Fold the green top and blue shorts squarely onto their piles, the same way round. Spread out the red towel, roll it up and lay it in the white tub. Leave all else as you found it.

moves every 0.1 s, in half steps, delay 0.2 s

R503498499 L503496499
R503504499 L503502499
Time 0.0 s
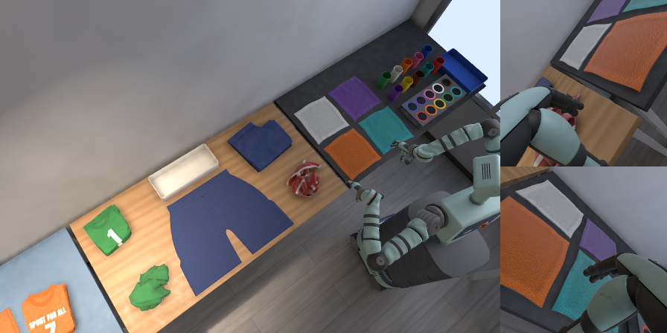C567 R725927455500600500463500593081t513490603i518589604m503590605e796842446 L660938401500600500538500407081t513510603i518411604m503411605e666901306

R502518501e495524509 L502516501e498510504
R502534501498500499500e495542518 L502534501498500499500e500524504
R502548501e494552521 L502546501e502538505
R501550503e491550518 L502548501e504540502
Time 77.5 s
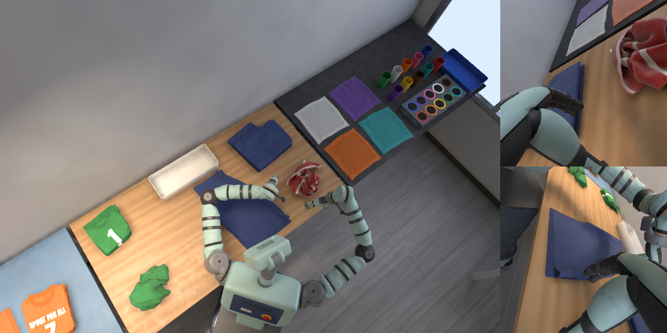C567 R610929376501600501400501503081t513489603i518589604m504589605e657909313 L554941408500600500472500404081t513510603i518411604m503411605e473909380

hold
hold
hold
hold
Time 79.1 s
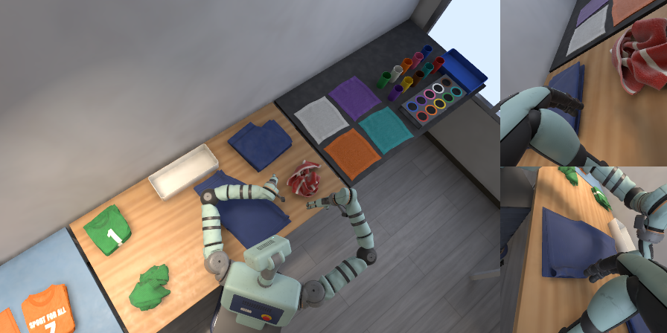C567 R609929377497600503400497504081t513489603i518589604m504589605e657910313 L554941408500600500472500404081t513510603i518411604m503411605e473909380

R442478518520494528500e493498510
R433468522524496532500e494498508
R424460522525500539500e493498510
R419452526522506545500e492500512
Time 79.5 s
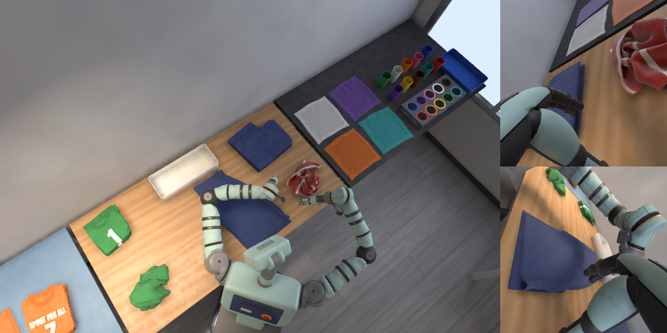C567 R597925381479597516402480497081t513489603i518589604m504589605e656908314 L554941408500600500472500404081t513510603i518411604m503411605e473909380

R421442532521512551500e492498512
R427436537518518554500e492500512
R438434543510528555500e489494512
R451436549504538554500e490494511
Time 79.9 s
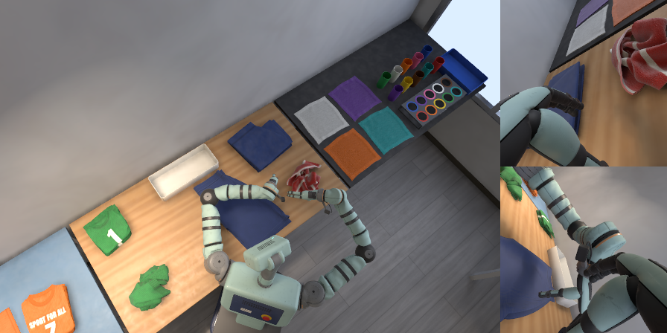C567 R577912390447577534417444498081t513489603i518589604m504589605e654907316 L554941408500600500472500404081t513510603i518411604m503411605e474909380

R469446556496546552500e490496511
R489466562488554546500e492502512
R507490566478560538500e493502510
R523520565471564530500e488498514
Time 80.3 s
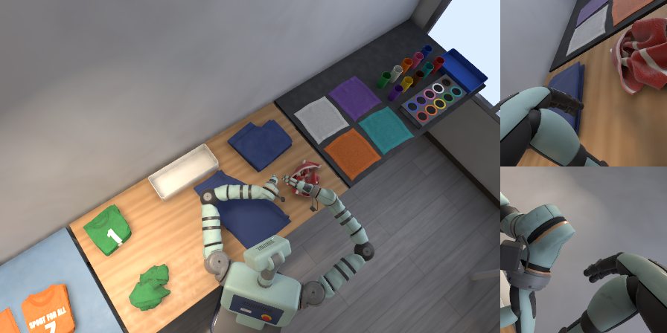C567 R570901401436558550443420519081t513489603i518589604m504589605e653904317 L554941408500600500472500404081t513510603i518411604m503411605e473909380

R536540557463566520500e490496511
R551554541456566511500e491494509
R563560523452564507500e494490504
R569556506450560502500e495488502
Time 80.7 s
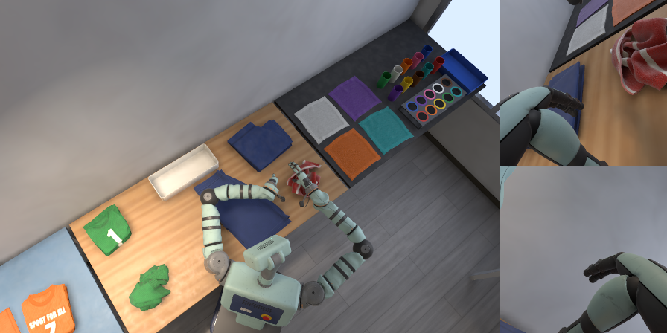C567 R576907416452561563478422559081t513489603i518589604m504589605e651903319 L554941408500600500472500404081t513510603i518411604m503411605e474909380

R567554487448554496500e492484503
R558554469445546493500e496488500
R548548455447536489500e496488500
R539544446451526486500e496488500
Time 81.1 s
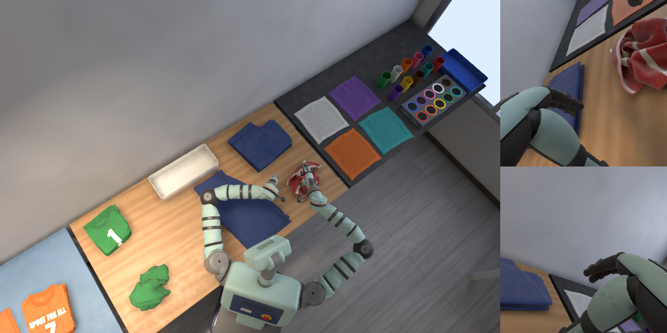C567 R592921416477583551510450586081t513489603i518589604m504589605e650900318 L554941408500600500472500404081t513510603i518411604m503411605e473909380

R532536442454520485500e496488500
R524528443457514487500e493492505
R517520448463510488500e496496503
R512512459471506490500e495498506
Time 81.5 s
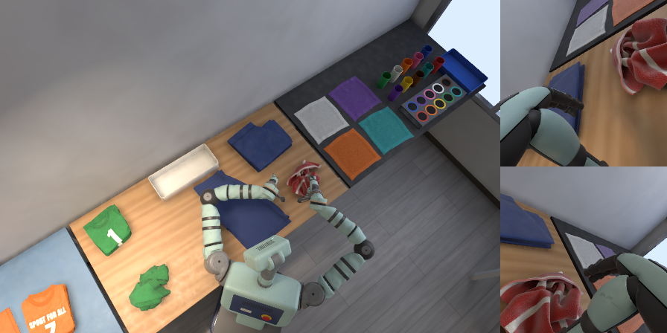C567 R601931403492598521524482595081t513489603i518589604m504589605e650897317 L554941408500600500472500404081t513510603i518411604m503411605e473909380

R507504468479502492500
R505502478487500495500
R501498489
R500498496498500499500
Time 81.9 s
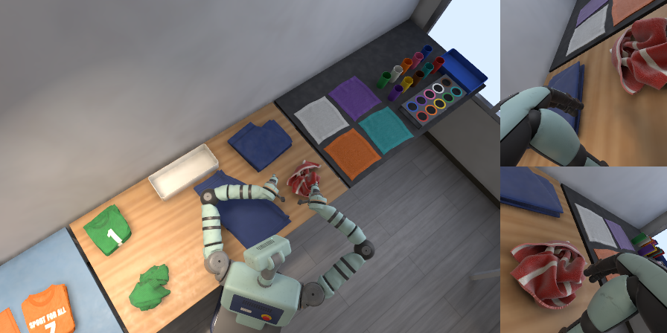C567 R604934394499600501527499596081t513489603i518589604m504589605e650895317 L554941408500600500472500404081t513510603i518411604m503411605e474909380

hold
hold
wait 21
B500498503
B499493511
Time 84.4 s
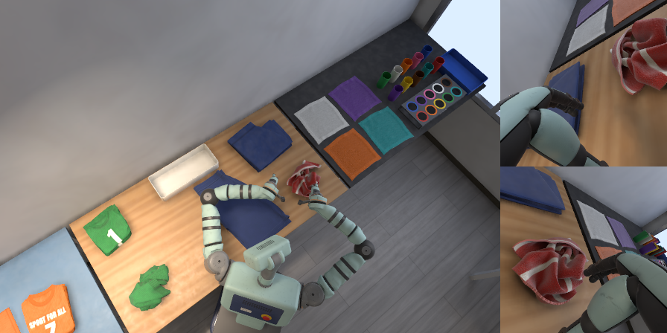C567 R604935394500600500527500596081t513489603i518589604m504589605e650895317 L554941408500600500472500404081t513510603i518411604m503411605e474909380

B499487521
B498482531
B498476540
B498471548
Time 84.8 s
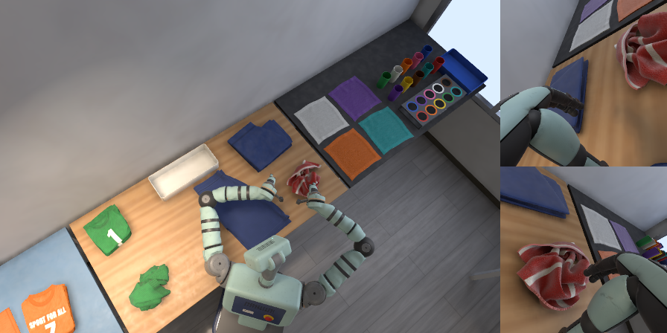C567 R601935396500600500523500597081t513489603i518589604m504589605e650895320 L551941408500600500477500403081t513510603i518411604m503411605e472909377

B498466556
B497462562
B497459568
B498457573
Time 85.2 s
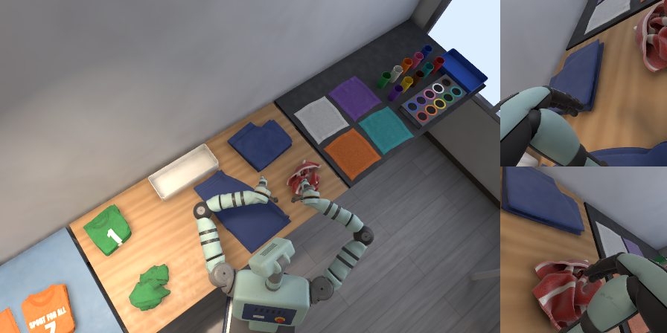C567 R591935401500600500507500600081t513489603i518589604m504589605e651895333 L539941405500600500492500400081t513510603i518411604m503411605e467909364

B498454576
B498453578
B498453579
B498453578
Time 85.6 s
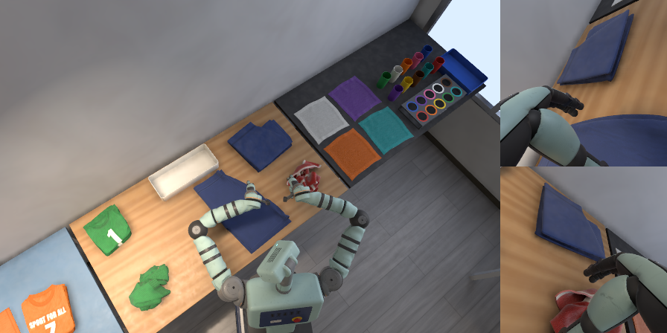C567 R575935405500600500484500599081t513489603i518589604m504589605e649895352 L524941397500600500515500401081t513510603i518411604m503411605e462909341

B497454576
B497456574
B498458569
B498461563
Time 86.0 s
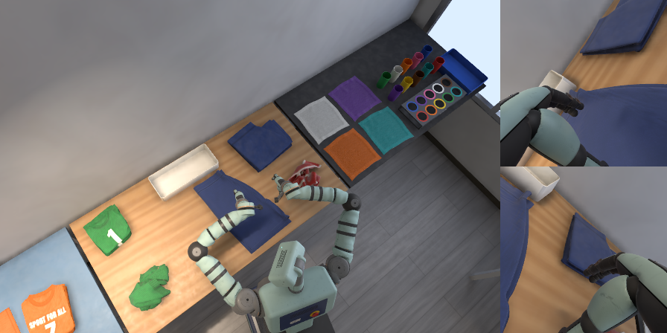C567 R558935406500600500461500592081t513489603i518589604m504589605e643895372 L510941386500600500538500408081t513510603i518411604m503411605e464909317

B498466557
B498470550
B498475541
B498481532
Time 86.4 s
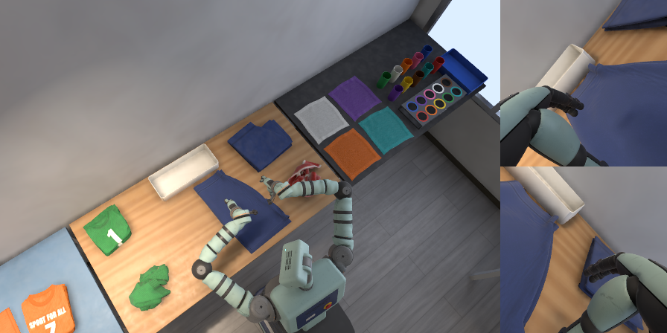C567 R544935404500600500445500583081t513489603i518589604m504589605e633895387 L501941375500600500555500417081t513510603i518411604m503411605e469909297

B499487523
B499492513
hold
hold
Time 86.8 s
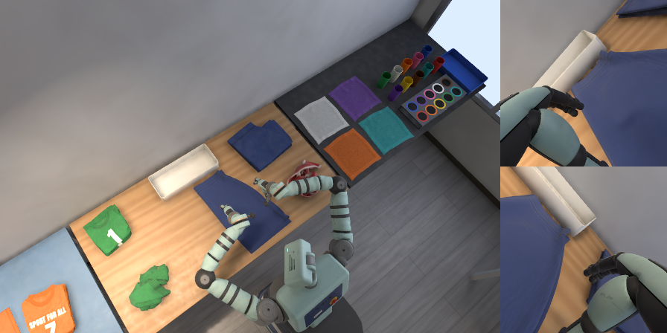C567 R538935401500600500437500578081t513489603i518589604m504589605e628895394 L498941369500600500562500422081t513510603i518411604m503411605e473909288

hold
hold
hold
hold
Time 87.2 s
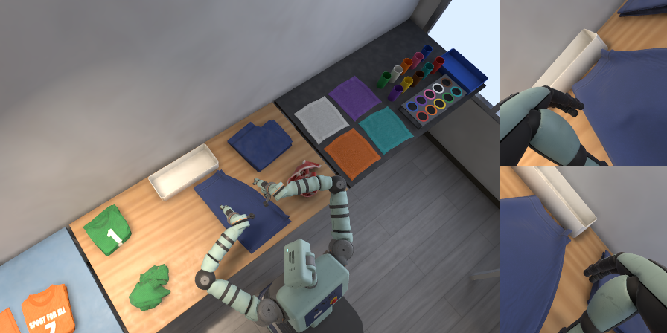C567 R538935401500600500437500578081t513489603i518589604m504589605e627895394 L498941369500600500563500422081t513510603i518411604m503411605e474909287

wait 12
R499518497t500502500i500496501m499498500 L499514497t500494501i500504501m500502500
R495542497t500507501i500491501m499492500 L497532496t500491501i500509501m500507500
R495550497t500509501i500491501m500495500 L496538498t500492501m500506500
R495548497t500508501m500495500 L496538498t500495500i500506500m500505500
R495546497t500503500m500499500 L496536498m500505500
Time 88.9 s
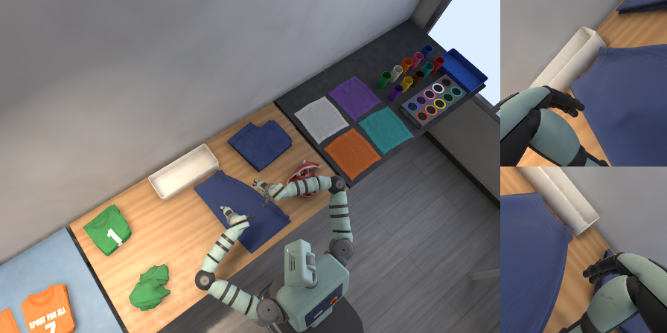C567 R537939401500600500437500578081t513492604i518585605m503587605e627897395 L497945369500600500563500422079t513505604i518416605m503413605e473912287

R495546497t500508501i500494501m500496500 L496536498t500493501i500504501m500503501
R496548496t500501500i500499500m500498500 L496536496t500499500i500500501m500503500
R495548497m500497500 L497538496i500499500
R495548497 L496538498
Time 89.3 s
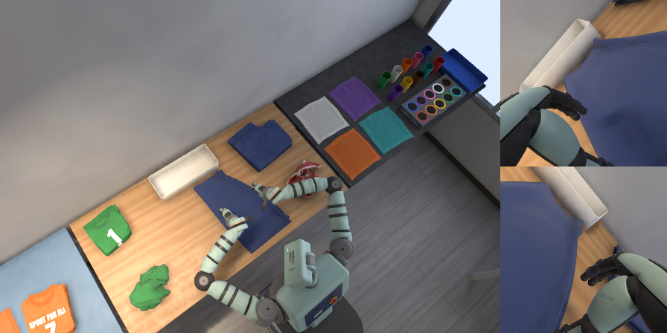C567 R536952401500600500437500578065t513501605i518577606m503581605e624904396 L496955369500600500562500422064t513498605i518423606m503420606e472918286

R495546497 L496536498
R497534496 L499526497
R501520498 L501518498
R501514498 L503514499
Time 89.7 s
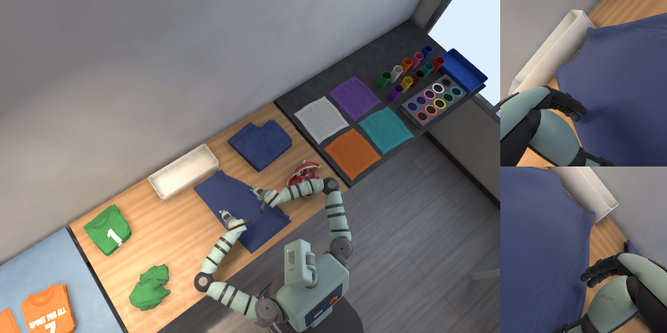C567 R534962401500600500437500578066t513500605i518578605m503579605e623909397 L495963369500600500563500422066t513499604i518421605m503421605e472922285

R501514498 L501512498
R501508498 L501508498
hold
hold
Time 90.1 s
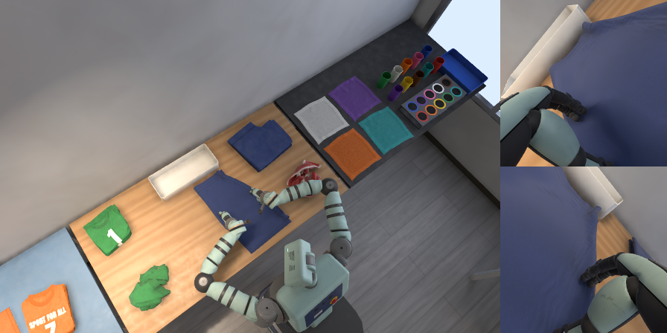C567 R534967401500600500437500578066t513500604i518578605m503579605e622911397 L495967369500600500562500422066t513500604i518421605m503421605e472925285

hold
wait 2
L499496497
L497496496
hold
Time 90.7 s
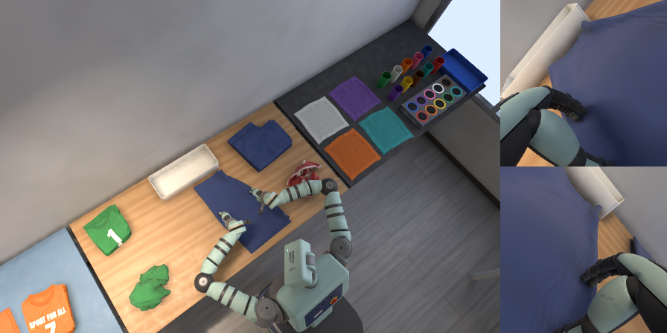C567 R534967401500600500437500578066t513500604i518578605m503579605e622912397 L495967369500600500562500422066t513500604i518421605m503421605e472925285

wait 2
R503498499 L503498499
R502502496 L503500499
R502504496 L501500498
R501504498 L501500498
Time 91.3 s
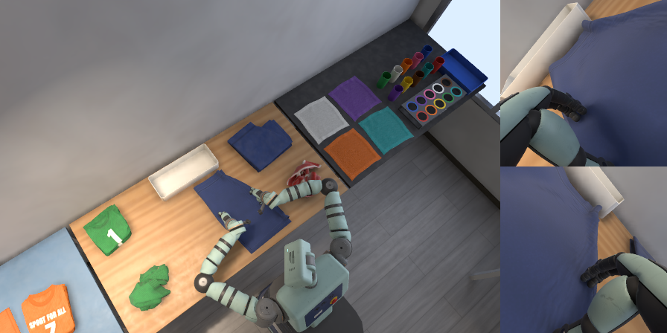C567 R534967401500600500437500578066t513500604i518578605m503579605e622912398 L495967369500600500562500422066t513500604i518421605m503421605e471925285

R501504498 L501500498
R501506498 L501500498
Rm500499500 L501500498
L501502498
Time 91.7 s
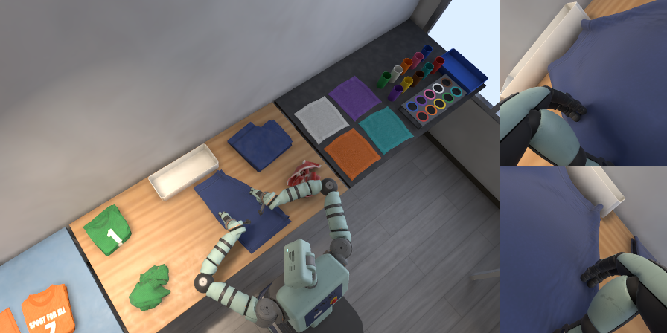C567 R534969401500600500437500578066t513500604i517578605m503579605e622912398 L495968369500600500562500422066t513500604i518421605m503421605e471926285

R503506499 L501502498
Ri501501500 L501504498
Rm500499501 Lt499501500
R501504498 Li500501500
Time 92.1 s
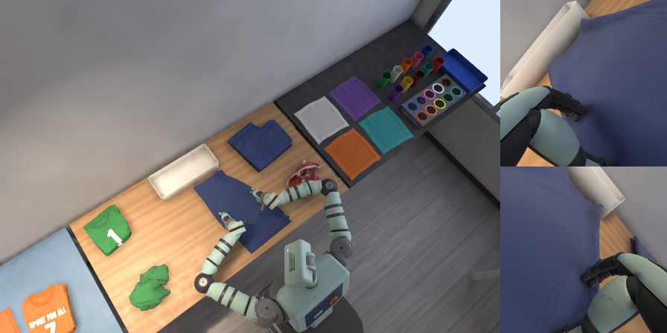C567 R534969401499600500437499578066t513500604i517578605m503579605e622913398 L495969368500600500562501422066t513499604i518421605m503421605e471926285

L500502500
hold
L501504498
Rm501498501
L501502498m500500501
hold
Ri500501501
hold
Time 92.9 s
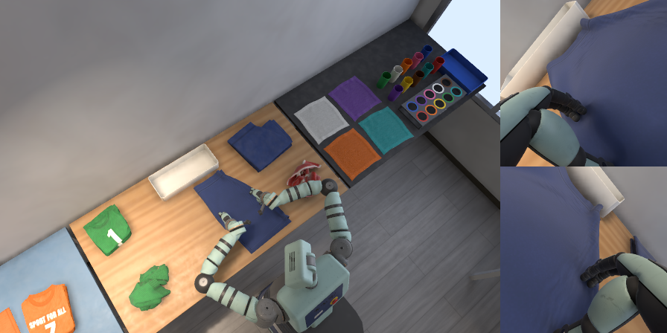C567 R534969401499600501437499578066t513500604i518579605m504579605e622913398 L495969369500600501563501422066t513500604i518421605m503421605e472926285

Rt500501500
Rt500502500i500502499 Lt499500500i500502500m500501500
Rt500506500i500499499m500495500 Lt500495500i500505500m500505500
Li500505500
Rt500506500i500496500 Lt500495500i500505500m500505500
Rt500506500i500495500m500495500 L501504498t500495500i500506500m500505500
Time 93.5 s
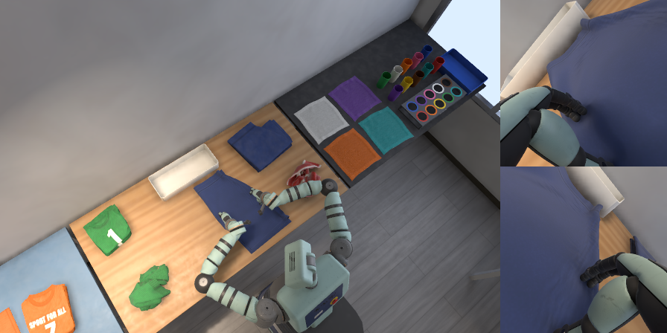C567 R534969401499600501437499578066t513501604i518579606m504579605e622913398 L495969369499600501563501422064t513499604i518423605m503422605e472926285

Rt500506500i500495500m500495500 Lt500495500m500505500
Rt500506500i500495500m500495500 Lt500494500i500506500m500505500
Rt500506500i500494500m500495500 L501502498i500506500m500505500
Rt500506500m500495500 Lt500494500m500505500
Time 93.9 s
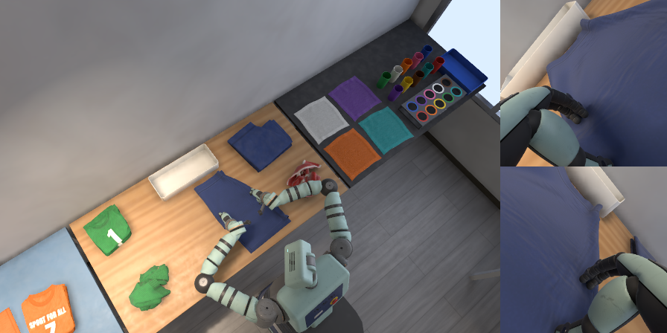C567 R534969401499600501437499578058t512504604i518575605m503575605e622913398 L495969368500600501562501422056t513496604i518428605m503426605e472926285

Rt500506500i500494500m500495500 Lt500494500i500505500m500505500
Rm500495500 L501504498t500494500i500505500m500505500
Rt501506500i500495500m500495500 Li500505500m500505500
Ri500495500m500495500 Lt500494500i500505500m500505500
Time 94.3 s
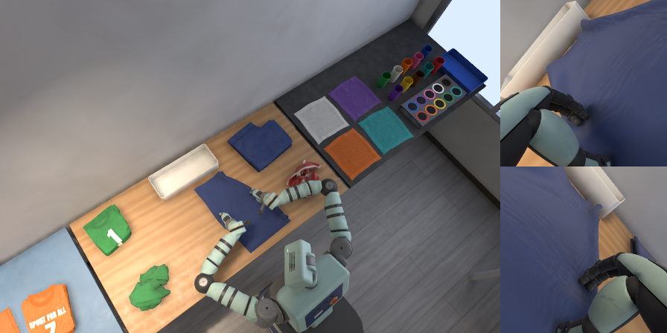C567 R534969400499600500437499578052t512507604i518571605m503571605e622913398 L495969368500600501562501422049t513493604i518432605m503431605e472926285

Rt500506500i500495500 Li500505500m500505500
Ri500495500m500496500 Lt500495500i500505500m500505500
Ri500495500m500496500 Lt500495500i500505500m500505500
R503506499t500505500i500495500m500496500 Lt500495500i500505500m500505500
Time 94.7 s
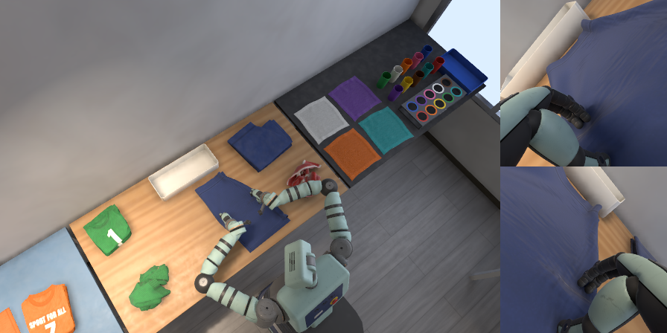C567 R534969400499600500437499578045t512510604i518567605m504567605e622913398 L495969368500600501562501422041t513490604i518437605m503436605e472926285

Ri500495500m500496500 Lt500495500i500505500m500505500
Rt500505500i500495500m500496500 Lt500495500i500506500m500505500
Rt500505500i500495500m500496500 Lt500495500i500506500m500505500
Ri500495500m500496500 Lt500494500i500506500m500505500
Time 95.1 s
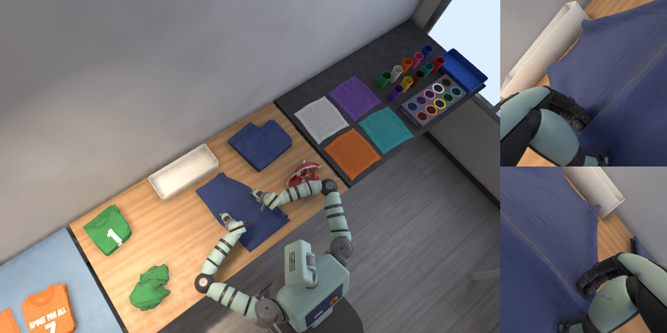C567 R534969400499600500437499578040t512511604i518564605m504564605e622913398 L495969368500600501562501422036t513488604i518441606m503440605e472926285

Rt500505500i500495500m500496500 L500504500i500507500m500505500
Rt501500500i500494500m500496501 Lt500494500i500507500m500505500
R502504501i500494500m500496501 L501504498t500494500i500508499m500506500
Ri500494500m500495500 Lt500493500i500509499m500506500
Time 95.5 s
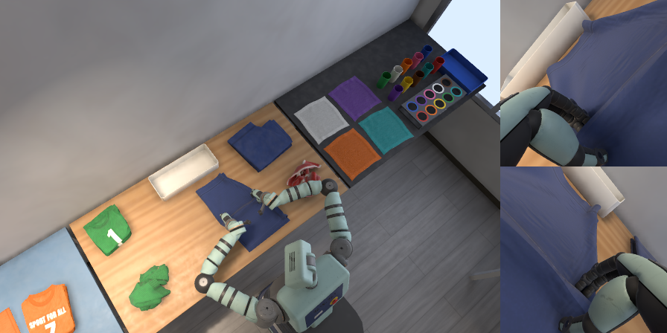C567 R534969400499600500437499578035t512513604i518560606m504560605e622913398 L495969369500600501562501422028t513486605i518446606m503444606e472926285

R501506498t500501500i500493500m500495500 Lt500493500i500509499m500506500
Ri500493499m500495500 L499502497t500492499i500508499m500506499
Ri500492499m500495500 Lt500497499i500508498m500507499
R503506499i500493499m500495500 Li500508498m500506499
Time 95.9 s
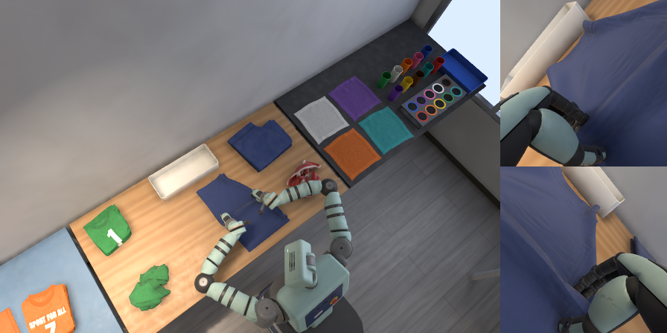C567 R534968401499600500437499578031t513511604i518554606m504555605e622913398 L495969369500600501562501422019t513483605i518453606m503450606e472926285

Ri500494500m500495500 L501502498m500506500
Ri499494500m500495500 Lm500505500
Ri499493500m500495500 Lm500506500
Ri500493499m500495500 Lt500494499m500502499
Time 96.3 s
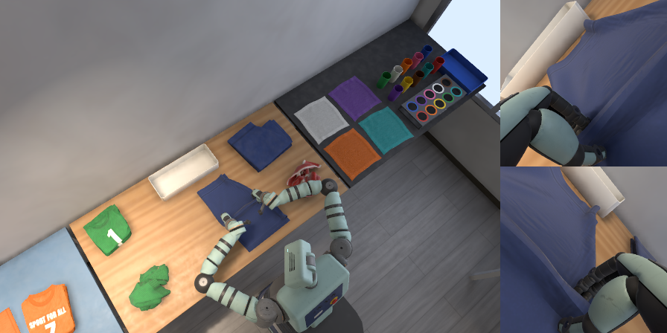C567 R534968401499600500437499578025t513511604i518548606m504549605e622913398 L495969369500600501562501422013t513483605i518459605m503456606e472926285

Ri500492498m500495500 Lt501478495i498511495m501507496
Rm500495500 Lt503465488i496520489m501511493
Rm500495500 Lt504461483i496523486m501512493
Rm500495500 Li497522486
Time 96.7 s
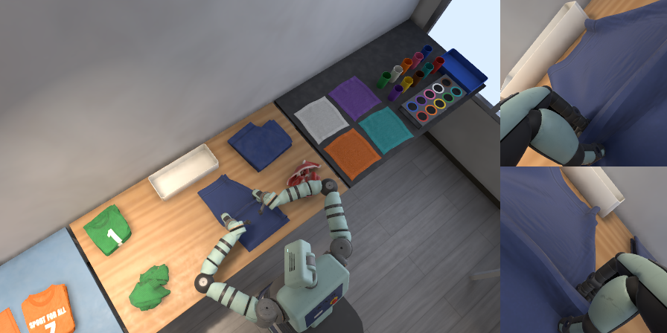C567 R534969401499600500437499578018t513511604i518541605m504543605e622913398 L495969368500600500562501422005t513478604i517462604m504460604e472926285

Rt501515498i499493497m500498498 Lt504463482m500512494
Rt502529493i497485492m500494496
Rt504541485i496478486m501490493 Lt504462482m501513493
Rt504537485m501490495 Lt504462481m501514492
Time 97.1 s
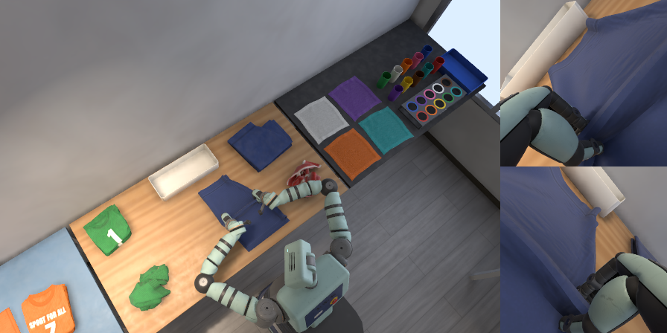C567 R534969400500600500437500578010t513516604i518537604m504539604e622913398 L495969368500600500562500422003t513477604i517463604m504461605e472926285

Rt504537484m502490495
R502506501m501489495
Rt505538483m501489494
hold
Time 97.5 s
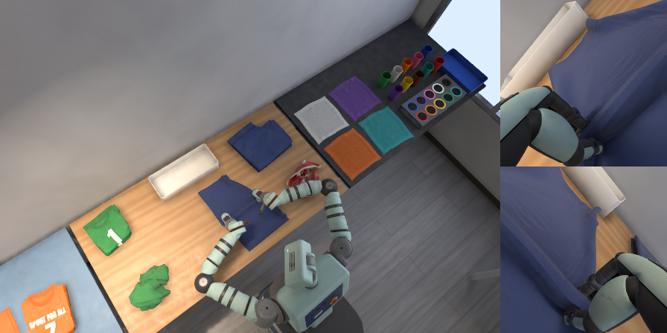C567 R534969400500600500437500578004t513520604i517536603m504537604e622913398 L495969368500600500562501422002t513477604i517463604m504461605e472926285

Rm501489493 L498504499
hold
Rt505538482
L500502500
hold
hold
hold
R502504501
hold
R502506501
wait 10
R503488499502500501500 L499486497502498501500
R503470499504500502500 L499468497503498504500
R501458498505500503500 L501458498503500504500
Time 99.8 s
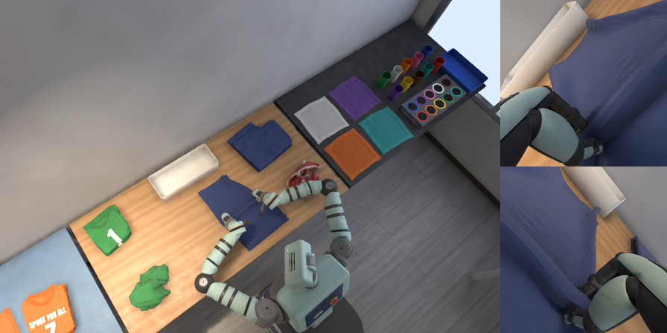C567 R534969400500600500437500578004t513521604i517536603m504537604e622913398 L495969369500600500562500422002t513477604i517463604m504461605e472926285

R502454496504500504500 L504454497504500502500t504462481
R504454497504500504500 L504454497505500503500
R504456497505500503500 L502456496504500504500
R501458498504500502500 L501458498503500504500
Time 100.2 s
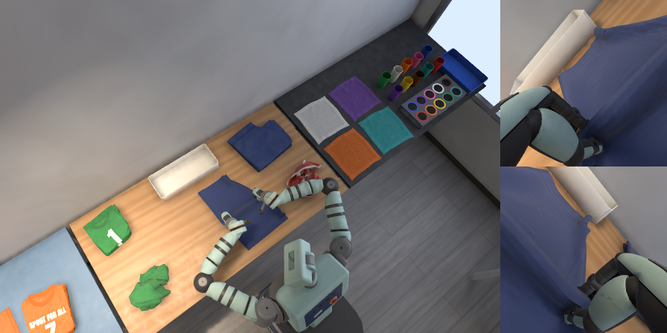C567 R534960401497600503437496578004t513521604i517536603m504537604e624908397 L495960369498600503563504422002t513476604i518462604m504461605e471921284

R501458498503500504500 L501458498503498504500
R501456498504500504500 L501458498505498503500
R501460498t505538482 L502460496505500503500
R501474498502500501500 L502474496
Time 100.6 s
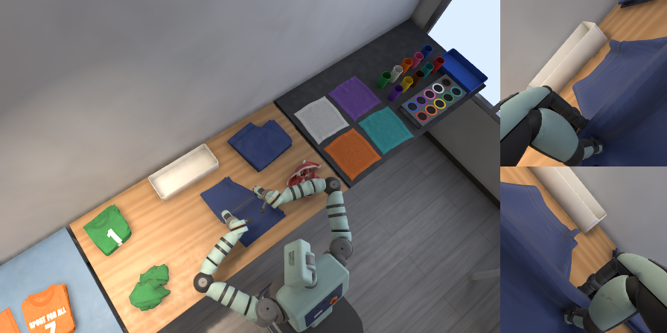C567 R534952401495600506437492577004t513521604i517536603m504537604e625905397 L494952369495600505563507423002t513476604i518462604m504461605e471917284

L501490498i496523485
hold
hold
Lt504462481
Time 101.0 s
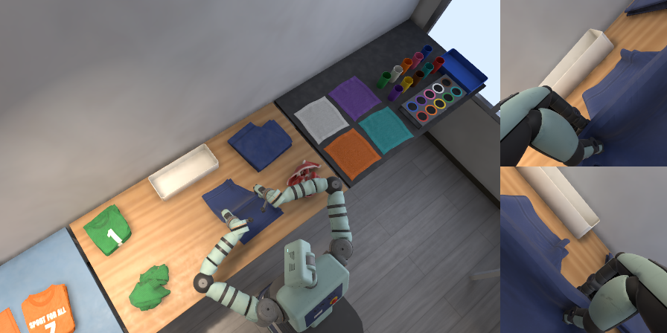C567 R534947401494600508437490577004t513521604i518536603m504537605e625903396 L495947368494600508563510423002t513476604i518462604m504461605e471914284

hold
R503484499504500502500 L501484498501500503500
R500462500508500506500 L500462500506500505500
R499446502510500507500 L499446502510500507500
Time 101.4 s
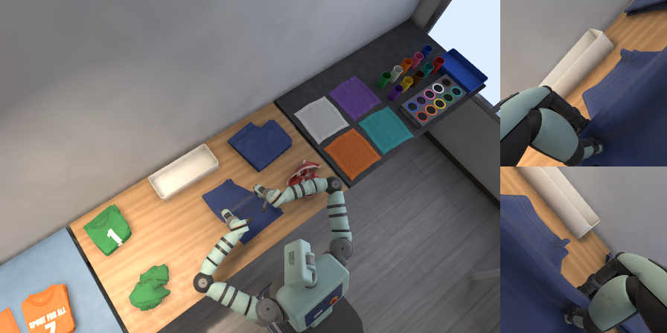C567 R534947401494600508437490577004t513521604i518536603m504537605e625903396 L494947369494600508563510423002t513476604i518462604m504461606e471914284

R499442502510500507500 L499442502511500510500
R499444502511500510500 L499444502511500510500
R499444502511500510500 L499444502510500507500
R499444502510500507500 L499442502510500507500
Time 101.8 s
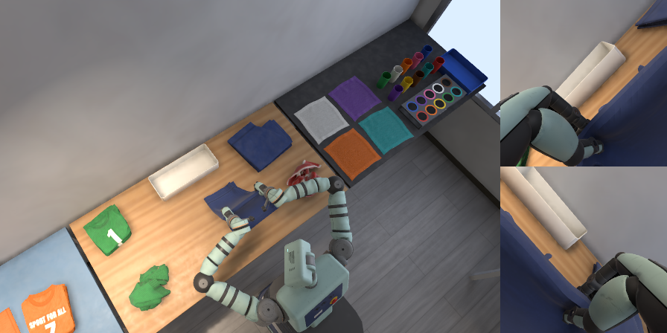C567 R533936402488598515438481576004t513521604i518537604m504537605e626899395 L494936370488598515562519424002t514476604i518462604m504461606e472910284

R499442502512498508500 L499444502511500510500
R499444502512498508500 L499444502511500510500
R499444502512500508500e503484495 L499444502512500508500
R495444506511500510500e498486495 L495444506512500508500
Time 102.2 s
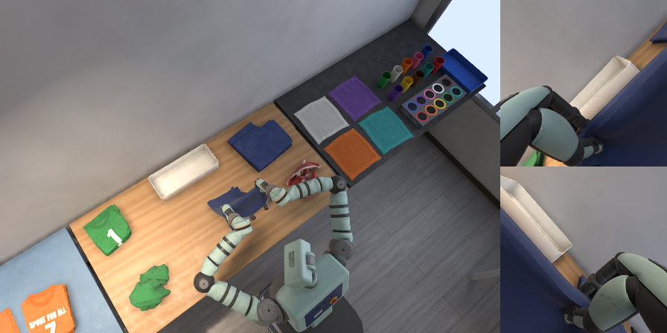C567 R533924403482596523439471574004t513521604i518537604m504537605e628896394 L493924371481596522561529426002t514476604i518462604m504461606e473905284

R488446514511500510500e493492496 L488446514511500510500
R485450521512500511500e487498498 L486450520512500511500
R485450521514500512500e487498498 L486452522512500511500
R486450520514500512500 L485450521512500511500
